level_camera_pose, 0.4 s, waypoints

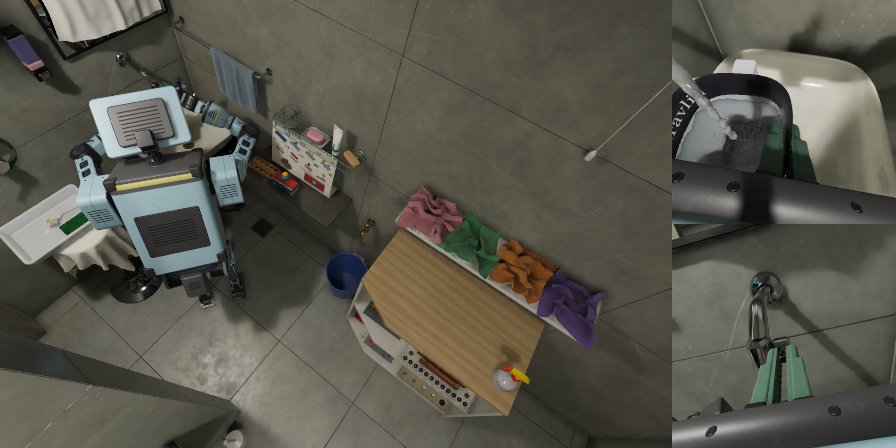R -771 1206 1469, -80 7 60, 60 0 80, 8. L -771 1389 1433, 38 65 66, 79 14 -59, 6. Base. Camera 1549, 7 86 50, 100 -9 0
R307802617420507560560500580008 L307847608538565566579514441006 B500500500

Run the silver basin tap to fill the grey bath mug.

R307803618420509559559500580000 L307847608538564567579515441000
